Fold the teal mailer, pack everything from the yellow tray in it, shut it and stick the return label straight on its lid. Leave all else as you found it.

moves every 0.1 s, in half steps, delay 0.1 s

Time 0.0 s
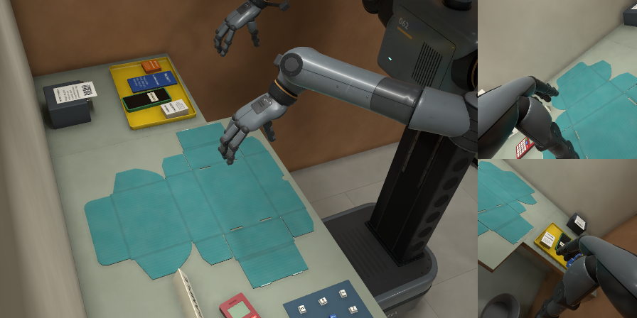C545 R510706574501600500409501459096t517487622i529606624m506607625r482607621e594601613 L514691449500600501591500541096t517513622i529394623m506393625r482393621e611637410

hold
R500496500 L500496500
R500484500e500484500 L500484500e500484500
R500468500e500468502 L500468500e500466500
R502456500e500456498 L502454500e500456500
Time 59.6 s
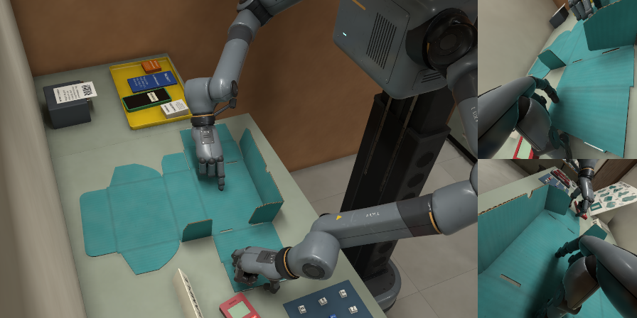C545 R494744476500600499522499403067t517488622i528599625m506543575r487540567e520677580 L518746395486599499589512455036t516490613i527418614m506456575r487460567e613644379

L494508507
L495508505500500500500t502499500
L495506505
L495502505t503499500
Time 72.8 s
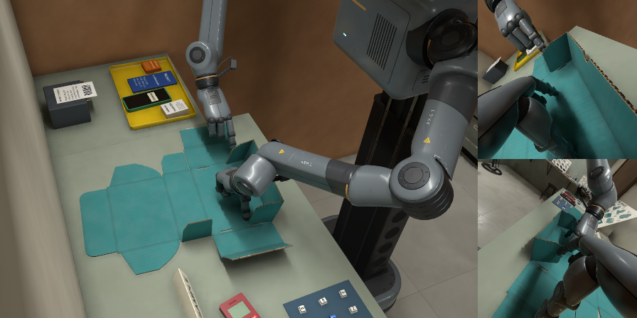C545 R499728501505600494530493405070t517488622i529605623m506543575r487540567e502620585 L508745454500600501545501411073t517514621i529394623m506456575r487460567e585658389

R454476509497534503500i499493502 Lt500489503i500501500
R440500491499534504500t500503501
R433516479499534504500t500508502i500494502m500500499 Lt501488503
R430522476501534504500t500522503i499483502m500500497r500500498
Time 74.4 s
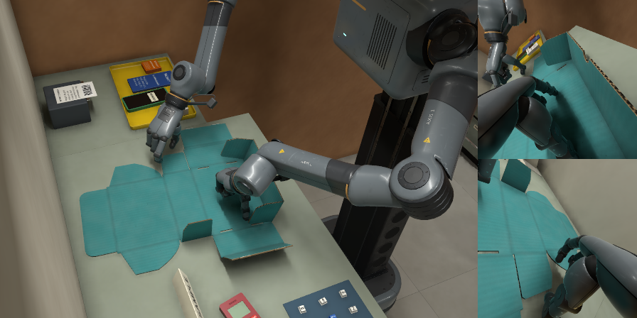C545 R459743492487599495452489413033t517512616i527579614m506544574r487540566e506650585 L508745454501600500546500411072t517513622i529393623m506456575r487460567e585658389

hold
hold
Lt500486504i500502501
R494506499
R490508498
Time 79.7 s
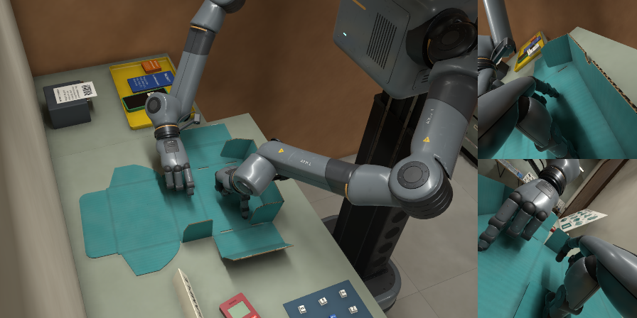C545 R475741457510593465525463410036t516511612i527582614m506544575r487540567e498653554 L508745455500600502546502411069t517512622i529398625m506456575r487460567e585658390

R488470515510500502500
R486456523517500504500t501500501
R484458529520506503500
R480468536520514503500t501500500
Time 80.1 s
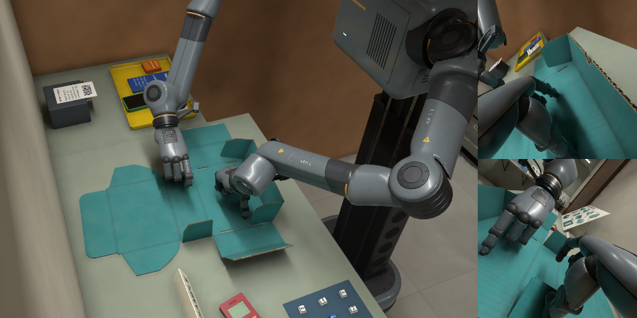C545 R473733461507596473525473407036t517510613i527582614m506544575r487540567e495644556 L508745455500600502546502411069t517512622i529398625m506456575r487460567e585658390

R475478541518522503500
R473484543516528500500
R474490547515532500500
R478494554512534501500
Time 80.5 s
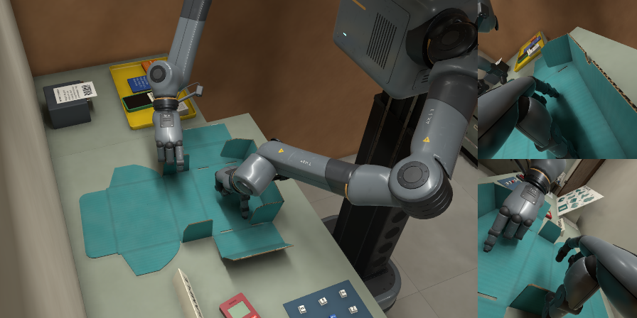C545 R469728471502599485508485401036t517510613i527582614m506544575r487540567e494632563 L508745455500600502546502411069t517512622i529398625m506456575r487460567e585658390

R490502570508532502500
R507510586505530503500
R519516596503528505500
R525520597501528504500
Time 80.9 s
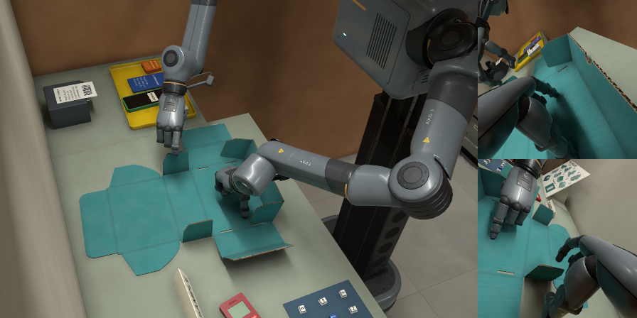C545 R469729487496600491484491402036t517510613i527582614m506544575r487540567e498628577 L508745455500600502546502411069t517512622i529398625m506456575r487460567e585658390

R527520598499528504500
R524520599501528504500
R523520597500528506500
R520524590500526506500
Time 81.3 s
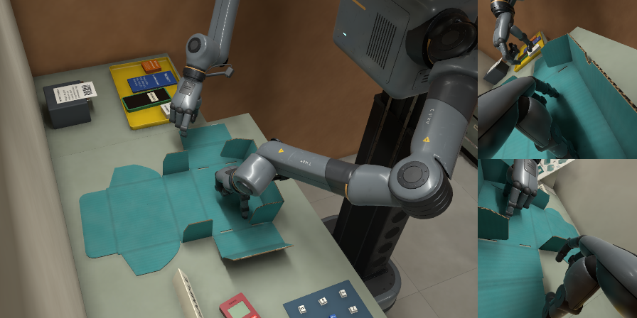C545 R475732509490599493464490407036t517510613i527582614m506544575r487540567e513635600 L508745455500600502546502411069t517512622i529398625m506456575r487460567e585658390

R515540570501520502500 Lt500489502
R505560536500512500500
R497558512
R496532501 Lt500489503
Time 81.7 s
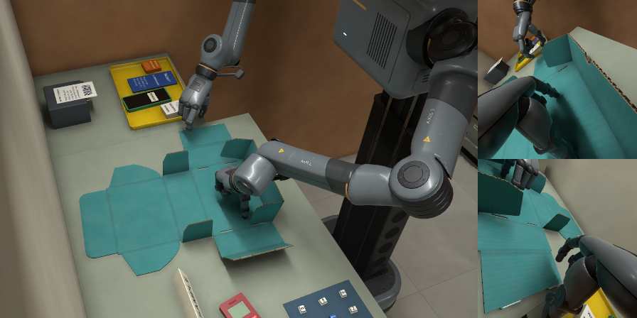C545 R478741522487599494452489413036t517510613i527582614m506544575r487540567e527643611 L508745455500600502546502411069t517513622i529398625m506456575r487460567e585658390

R497510497500500500500
hold
hold
Lt500490502
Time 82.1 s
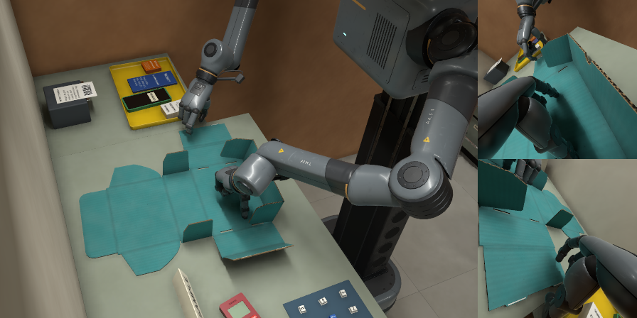C545 R478743522487599494452489413036t517510613i527582614m506544575r487540567e528647610 L508745455500600502546502411069t517512622i529398625m506456575r487460567e585658390

hold
hold
R497502497
Lt500490503
hold
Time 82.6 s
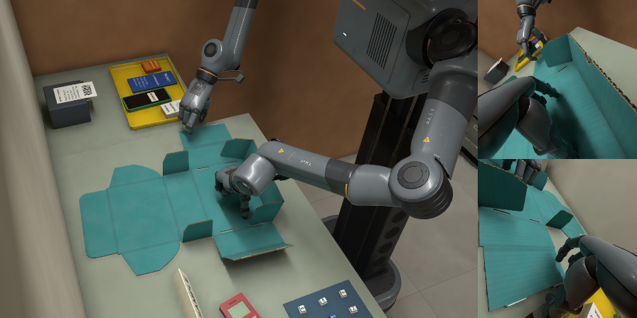C545 R478743522487599494452489413036t517510613i527582614m506544575r487540567e528647610 L508745455500600502546502411069t517513622i529398625m506456575r487460567e585658390

Lt500491502
hold
hold
hold
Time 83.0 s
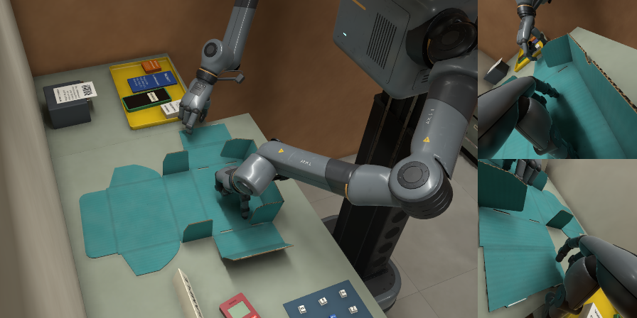C545 R478743522487599494452489413036t517510613i527582614m506544575r487540567e528647610 L508745455500600502546502411069t517513622i529398625m506456575r487460567e585658390

R495514497 Lt500492502
R494522492500498500500
R496520491
R499514489
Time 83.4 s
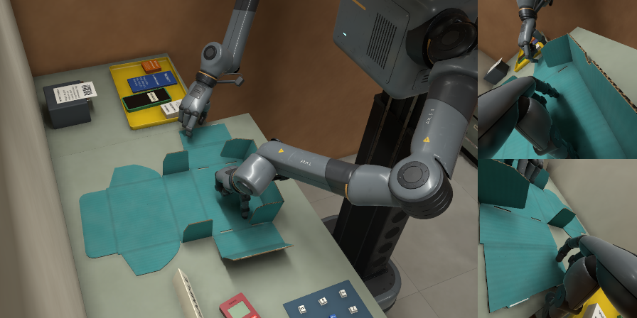C545 R478745521487599494453488413036t517510613i527582614m506544575r487540567e528649610 L508745455500600502546502411069t517513622i529398625m506456575r487460567e585658390

R499510489 Lt500493502
R500508485
R500508485
R499508487
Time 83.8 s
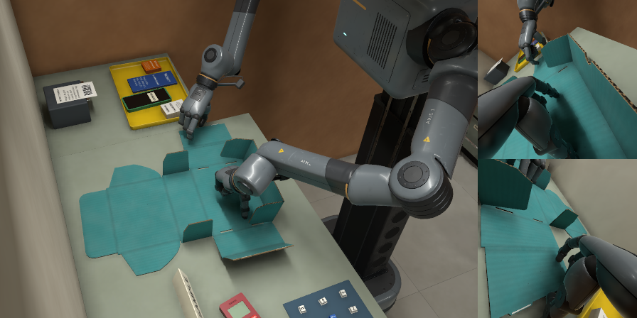C545 R478746519487599494453489412036t516510612i527582614m506544575r487540567e527650609 L508745455500600502546502411069t517513621i529399625m506456575r487460567e585659390

R501508490
R499506489 Lt501493501
Rt504501501
Rt504501501 Lt501494501
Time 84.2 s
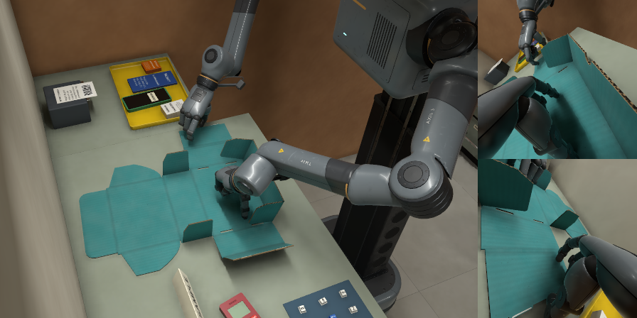C545 R479746519487599495453489412037t515510613i527582614m506544575r487540567e527650608 L508745455500600502546502411069t517513621i529399625m506456575r487460567e585659390

Rt505501501
Lt500495501
hold
R500506492t505502500
R500504492t506502500
R501500490t506503500
R501494490
R501490490t506503500
